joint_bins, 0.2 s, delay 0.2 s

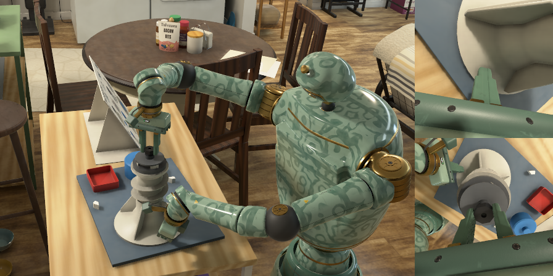R joints 117 44 -84 89 -130 135 136, 543 -254 290, 0 0 -100, 66 -75 0, 29. L joints 89 -5 -94 59 111 -66 32, 540 -155 38, 0 -45 -89, -74 -61 30, 0. Torso joints 233. Base. Camera 1144 952 1126, -48 -72 -51, -85 53 5

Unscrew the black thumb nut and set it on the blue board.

134 128 119 128 138 120 70 61 128 128 128 128 128 128 128 0 128 128 128 128
